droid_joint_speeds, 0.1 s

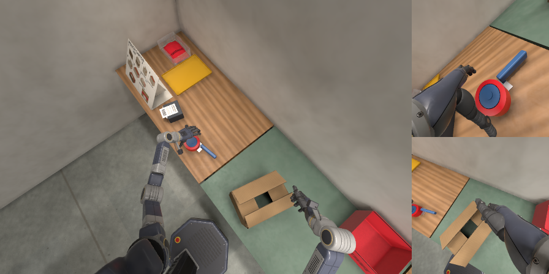R joints 4 73 -34 61 54 -100 46, 580 9 409, -43 43 -80, 90 9 -43, 0, tips 64 96 80, 23 80 105, 5 84 111, -14 79 106, -32 68 91. L joints 70 49 -41 38 65 -59 -64, 477 603 98, 4 -1 -100, -100 9 -4, 96, tips 15 28 113, 21 -124 111, 4 -127 110, -13 -128 107, -30 -123 86. Torso joints 701. Base. Camera 346 200 1266, 18 28 -94, 77 -63 -4

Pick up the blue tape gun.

[0.00, 0.00, 0.00, 0.00, 0.00, 0.00, 0.00, 1.00, 0.000, 0.000, 0.000, 0.000, 0.000, 0.000, 0.000, 0.000, 0.000, 0.000, 0.000, 0.000, 0.000, 0.000, 0.000, -0.22, 0.03, 0.15, -0.57, 0.18, 0.26, -0.45, 0.00, 0.000, 0.000, 0.000, 0.000, 0.000, 0.000, 0.000, 0.000, 0.000, 0.000, 0.000, 0.000, 0.000, 0.000, 0.000, 0.000, 0.000, 0.000, 0.00]
